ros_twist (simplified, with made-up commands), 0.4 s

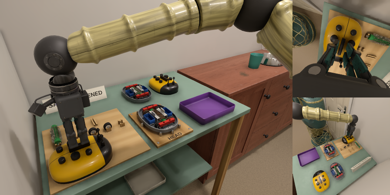R 749 52 902, 0 1 -100, 97 -23 0, 23. Camera 336 172 1244, 63 -60 -49, -69 -72 -1

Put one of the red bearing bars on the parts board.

twist: {linear: {x: -0.033, y: -0.134, z: 0.082}, angular: {x: 0.00, y: 0.00, z: -0.68}}
gripper: {position: 0.034}
